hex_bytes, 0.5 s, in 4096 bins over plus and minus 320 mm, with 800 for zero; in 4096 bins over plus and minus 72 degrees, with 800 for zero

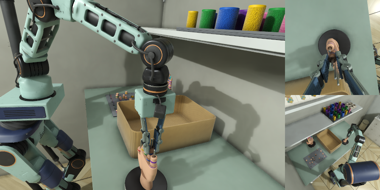R 46 338 403, 2 100 1, -94 3 -34, 19. Base. Camera 531, 2 39 92, 100 -6 0

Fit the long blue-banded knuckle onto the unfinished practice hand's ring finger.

7FE7FF80B800800800C49800800800
